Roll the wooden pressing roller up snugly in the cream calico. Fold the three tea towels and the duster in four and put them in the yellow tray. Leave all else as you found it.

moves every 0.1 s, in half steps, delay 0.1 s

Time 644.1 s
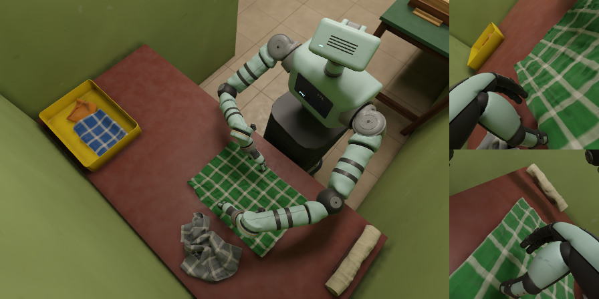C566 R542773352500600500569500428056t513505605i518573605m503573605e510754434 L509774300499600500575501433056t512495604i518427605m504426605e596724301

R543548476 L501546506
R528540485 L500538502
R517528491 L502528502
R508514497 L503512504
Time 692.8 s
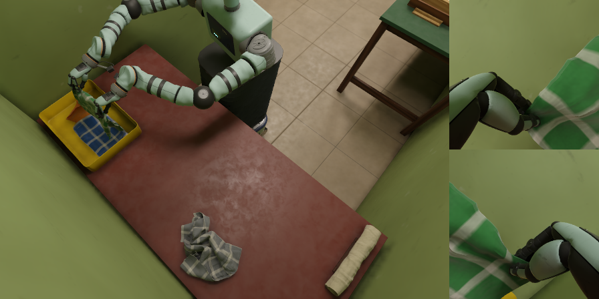C566 R350729419463585462440447440001t513528605i519541605m505542607e398712522 L381728388463585463561553560000t514473605i518461605m506460606e484714400

R496498499498500502500 L495498497498500502500
R485500497497502505500 L485502495497502505500
R470504493497502505500 L470506493495502505500
R462506490495502507500 L462508490495502507500
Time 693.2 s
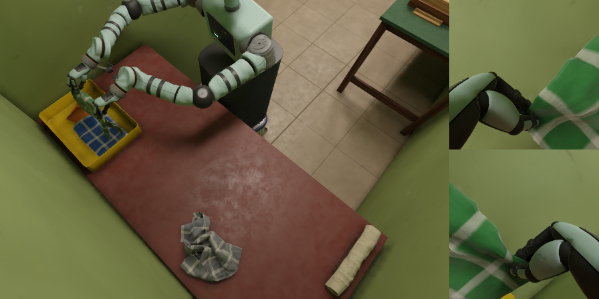C566 R348729419461584462440446441001t513528605i519541605m505542607e398712521 L379729387461584462560554559000t514473605i518461605m506460606e483714401

R468504493495502507500 L468506491495502507500
R481502495497502505500 L481502493497502505500
L493498497
R502496500
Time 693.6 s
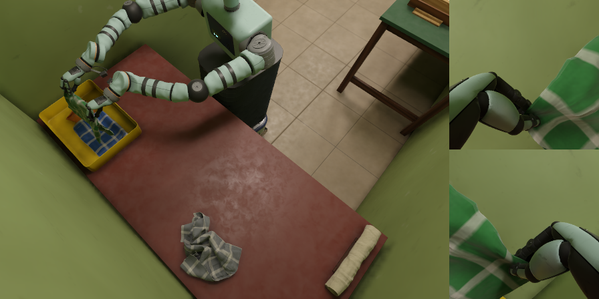C566 R341731417458581460441442444001t512528605i519541605m505542607e399714517 L371731385458581460559558556000t514473605i518461605m506460606e479712408

hold
R504496501
hold
hold
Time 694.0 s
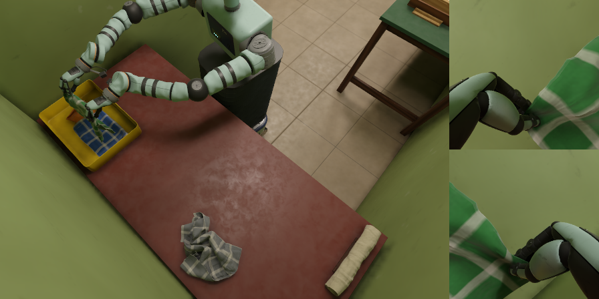C566 R340731416457581460442441444001t512528605i519541605m505542607e400714517 L371731384457581460559558556000t514473605i518461605m506460606e479712408

hold
L506496501
hold
hold
